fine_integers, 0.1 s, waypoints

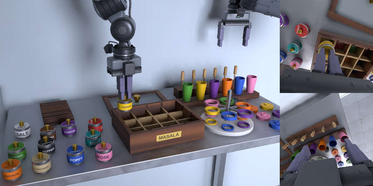R 377 -5 217, 0 0 -100, 0 -100 0, 94. L 85 443 123, 0 0 -100, 36 -93 0, 12. Base. Camera -786 469 479, 92 -8 -37, -8 -100 0
37710,-513,21704,31409,1,3,9400,8540,44340,12329,30886,5690,-12,1163,0,0,0

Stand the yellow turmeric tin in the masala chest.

37751,-550,21693,31416,1,0,9400,8542,44095,12080,30884,5690,-6,7,76,31,-1
